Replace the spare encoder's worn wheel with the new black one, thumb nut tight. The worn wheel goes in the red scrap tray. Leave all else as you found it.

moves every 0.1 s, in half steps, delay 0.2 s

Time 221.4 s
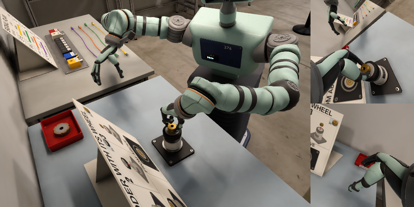C540 R455608418517591462410499456070t513498605i518581606m504581606e448594512 L506626373500600500572500430013t512477604i512442605m505462553e585605382

hold
hold
L506496502498496498500t501492498i502510498
L506496502498488498500t500497499i500503499
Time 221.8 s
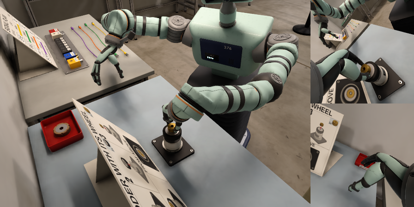C540 R455609418517591463410499456070t513498605i518581606m504581606e448594512 L506626373499600501552501415013t512478604i512443605m505462553e577602386

L506496502500454500500t500501500i500499500
L506496500500420500500t500501500i500499500
L506498500500406500500t501502500i500498500
L504498502500404502500t501503500i500498500
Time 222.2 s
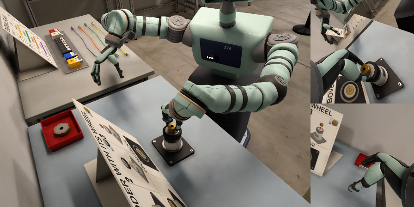C540 R455609418517591462410499456070t513498605i518581606m504581606e448594512 L506626373501600500566500425015t511480604i512442605m505462553e582604383

L502496502500404502500t500504500i500497500
L502496502500402502500t500503500
L502496502500404502500m500500501
L502496502500406502500m500501505
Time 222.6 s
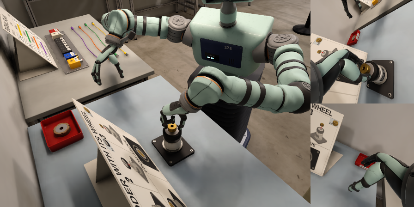C540 R455608418517591462410499456070t513498605i518581606m504581606e448594512 L507626373501600500599499487019t512482604i512438605m505462553e598605377

L502496502500404502500m500500505
L502496502500404502500t501501501m500500505
L500496502500404500500m500500505
L500496502500404500500
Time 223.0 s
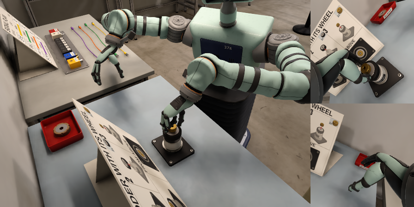C540 R455608418517591463410499456070t513498605i518581606m504581606e448594512 L507626373500600501582499557021t512484604i512437605m505463557e599595377

L502496502498404500500m500500502
L502496504498404498500m500500501
L502496504500404498500
L502496502500410498500
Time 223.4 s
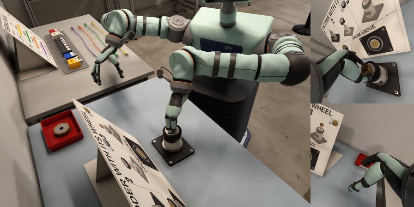C540 R455609418517591463410499456070t513498605i518581606m504581606e448594512 L507626373499600500522500598022t513485605i512437605m505463561e587583385

L502494502500444500500
hold
hold
hold
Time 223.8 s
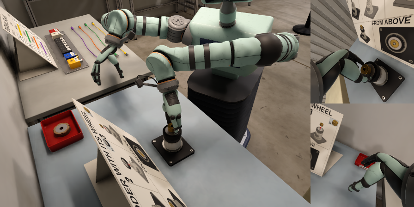C540 R455609418517591462410499456070t513498605i518581606m504581606e448594512 L506626373500600500462500593022t513485605i512437605m505463562e573576397

Lt500496500i500503500
Lt500494500i500506500
Lt500494500
Lt500498500
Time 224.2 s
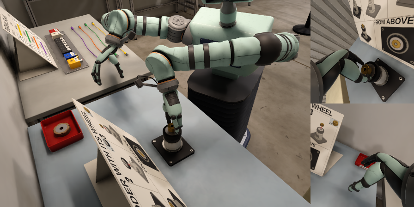C540 R455608418517591463410499456070t513498605i518581606m504581606e448594512 L506626373500600500462500592021t513484605i512437605m505463562e573576397

Lt500495499i501504499
Lt501491497i502508498m500500498
L504498502500506500500t501487496i502511497m500500497
L504498502500540500500
L504498500500578500500t501487497i501511497m500500497
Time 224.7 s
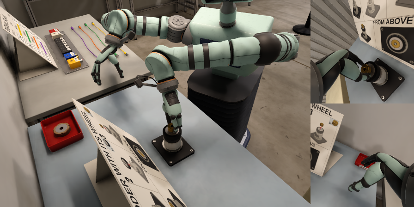C540 R455608418517591462410499456070t513498605i518581606m504581606e448594512 L506626373500600500462500592014t513479605i513443605m505463561e573576397

L504498500500594500500t500488497
L504496500500596502500m500500497
L504498500502596502500
L504498502500596500500
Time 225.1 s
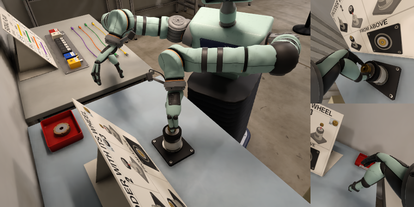C540 R455608418517591462410499456070t513498605i518581606m504581606e448594512 L506626373501600500510500599013t514478604i513443605m505463558e584581387

L504496502500598500500m500500498
L504496502502598502500
L504498502502596502500
L502498500502596500500t500490497m500499498
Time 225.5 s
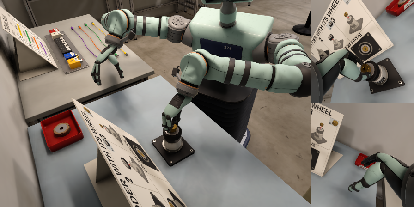C540 R455609418517591462410499456070t513498605i518581606m504581606e448594512 L507626373501600499575500566012t513478604i513442605m505463555e598593378

L502498502502598500500
L502498502502598502500
L502498502502596502500
L504496502500596500500
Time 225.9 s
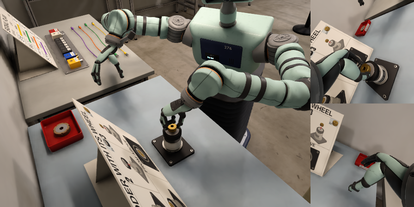C540 R455608418517591462410499456070t513498605i518581606m504581606e448594512 L507626373501600500600499498013t513477604i513441605m505462553e600603376

L504496502500598500500
L502496504500590500500
L504496504498556500500
hold
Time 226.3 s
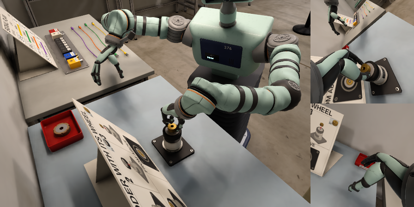C540 R455609418517591463410499456070t513498605i518581606m504581606e448594512 L506626373500600501572501430013t513477604i512441605m505462553e585605381

hold
hold
L504496502500496500500t500492498i501509498
L504496502500488500500t500497500i500503500
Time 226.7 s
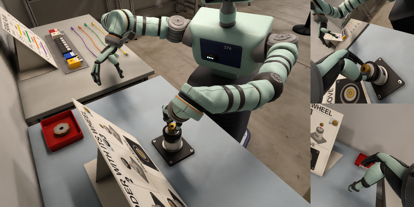C540 R455609418517591462410499456070t513498605i518581606m504581606e448594512 L506626373500600500552501415013t513478604i513442605m505462553e577602386

L506496502500454500500t500501500i500499500
L506496502500420500500t500501500i500499500
L506498502500406500500t501502500i500498500
L504498502500404500500t501502500i500498500
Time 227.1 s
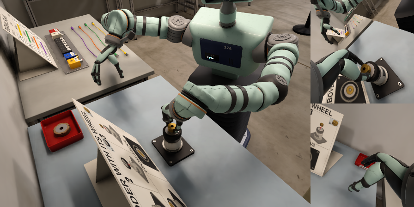C540 R455609418517591462410499456070t513498605i518581606m504581606e448594512 L506626373500600500566500425015t512479604i512441605m505462553e583604383

L502498500500404502500t500503500i500498500
L502496502500404502500i500498500
L502496504500404502500t500502500i500499500m500500501
L502496502500406502500t500502500m500501505e496464504
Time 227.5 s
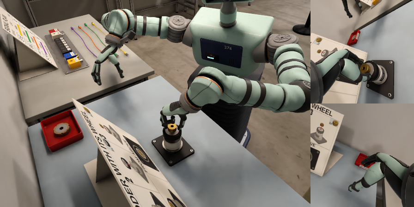C540 R455608418517591462410499456070t513498605i518581606m504581606e448594512 L507627373501600500599499487018t513481604i512438605m505462553e598604377

L502496502500406502500m500502506
L502496502500404500500t500502500m500501506
L500496502500404500500m500500505
L500496502498404500500
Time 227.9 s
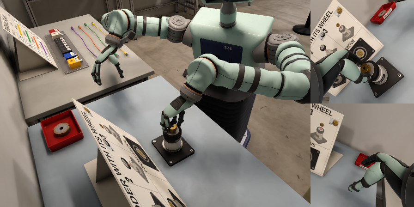C540 R455608418517591463410499456070t513498605i518581606m504581606e448594512 L507627373500600500582500557020t513483604i512437605m505463557e600595377

L502496502498404498500
L504494502500402498500m500500501
L502494502500404500500
L502494502498410500500
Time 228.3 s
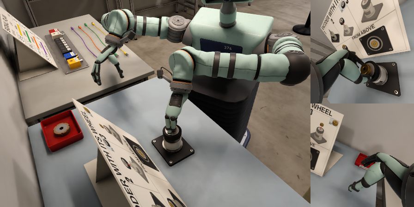C540 R455608418517591463410499456070t513498605i518581606m504581606e448594512 L507627373500600500522500597021t513484604i512437605m505463562e587583385

L502494504498444498500
hold
hold
L506498500
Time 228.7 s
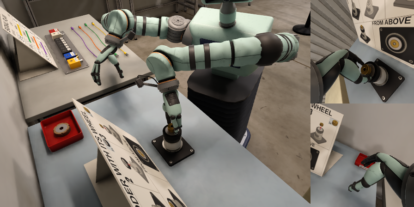C540 R455609418517591462410499456070t513498605i518581606m504581606e448594512 L506626373500600499463501593021t513484604i512437605m505464562e573576397

hold
hold
L502498504
hold
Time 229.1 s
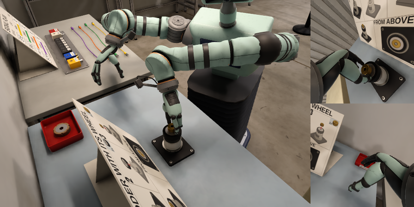C540 R455608418517591463410499456070t513498605i518581606m504581606e448594512 L507626373500600499462501592021t513484604i512437605m505464562e573576397

L502498502
hold
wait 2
Lt500496500i500505500
hold
